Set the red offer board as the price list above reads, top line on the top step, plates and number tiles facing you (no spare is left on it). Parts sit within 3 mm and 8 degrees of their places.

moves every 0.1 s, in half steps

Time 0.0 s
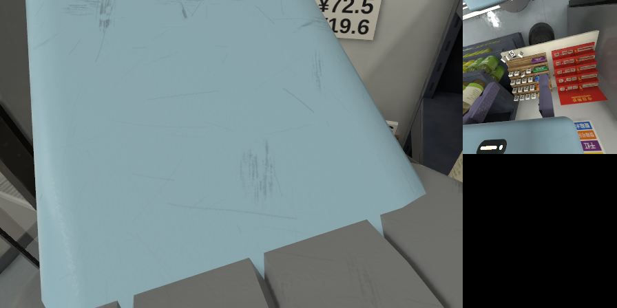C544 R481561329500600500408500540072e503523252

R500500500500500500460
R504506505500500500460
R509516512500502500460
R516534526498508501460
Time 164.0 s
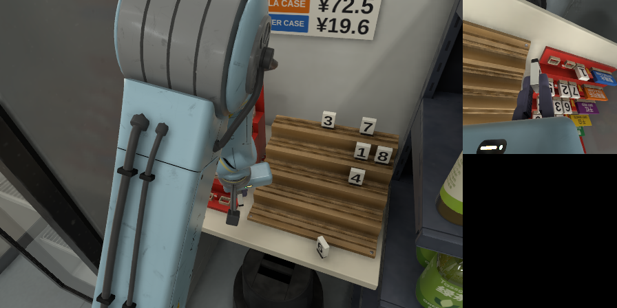C544 R489644364494597525402500478011e495526307

R463512527500436500500e561536514
R466512528500436500500e556540518
R463512531501434502500
R461512532501436502500
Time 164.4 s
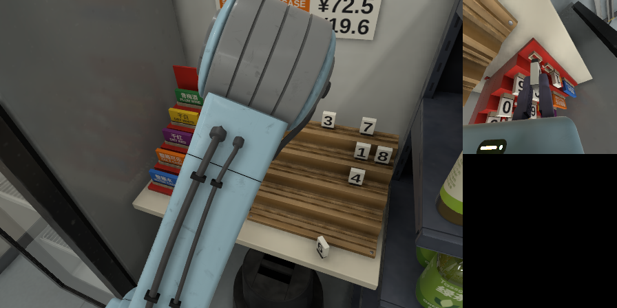C544 R481646371483597519425500433011e508535311

R453518539500440500500
R446522544500446500500
R454526536500464500500
R469526525500482500500
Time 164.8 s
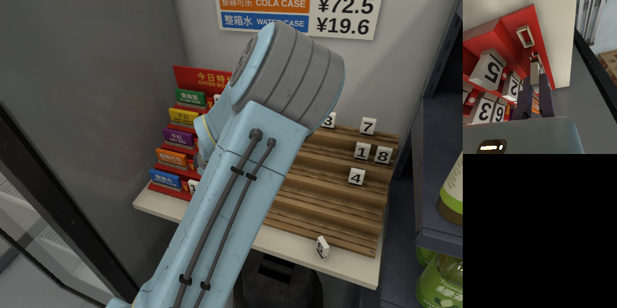C544 R470651379477597511456500410011e512545322

R481524513500492500500
R492520507
R496512501
hold
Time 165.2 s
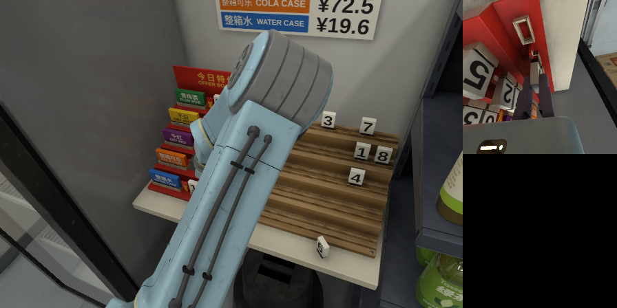C544 R468655381476597510460500408011e511549326

hold
hold
R503504501
R501508502503500501500
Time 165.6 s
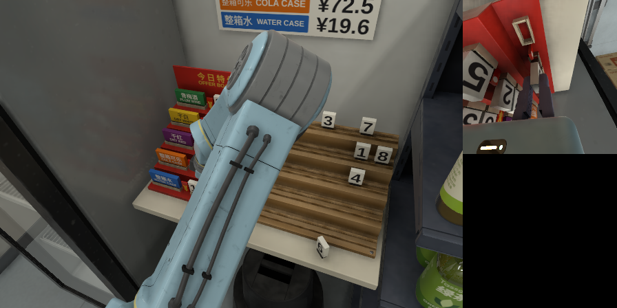C544 R468656381476597510460500409011e511549327

R501512502
R500514500
R500514500
R500512500
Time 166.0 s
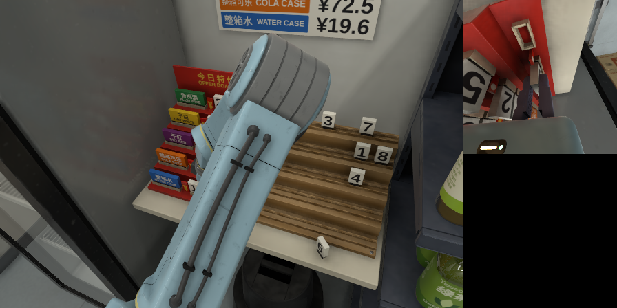C544 R468659382476596511460500408011e511550328

R500506500
hold
hold
R500502500500500500510
R500502500500500500506
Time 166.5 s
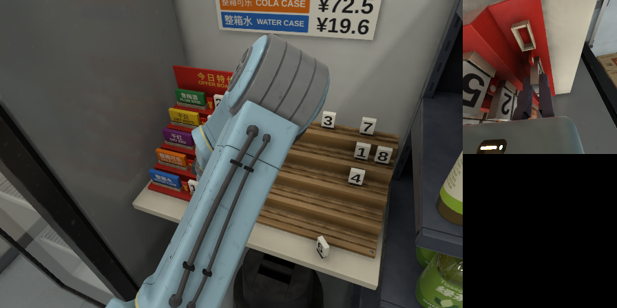C544 R468659381476596511460501408013e511550328

hold
hold
R499498498
R499492498
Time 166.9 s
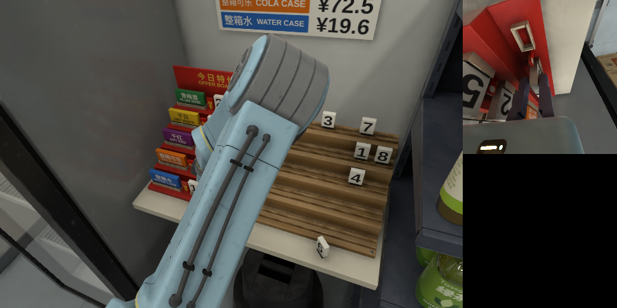C544 R468659381476596511460500408017e511550328

R499484498
R501474497
R513468489499502498500
R531468475499504498500
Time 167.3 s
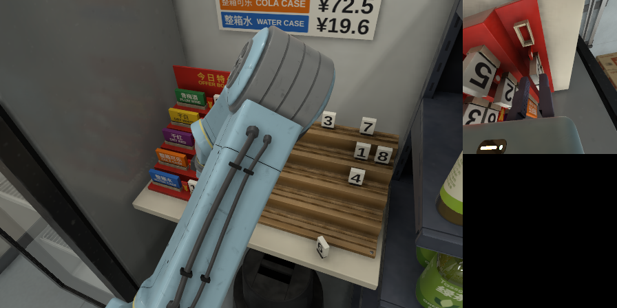C544 R470653379477597511459501409017e511547325

R555472458497514497503
R578476441495526493500
R591482430494536489500
R598486425491542488500
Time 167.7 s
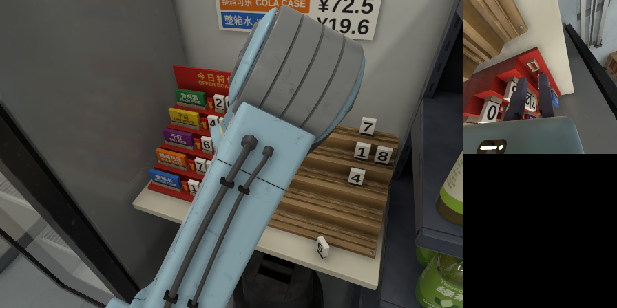C544 R487648366485598512440500420020e512538311

R603492427489544489500
R606498430489546489500
R607504432488546492500e512486457
R607510437488544492500e520498467
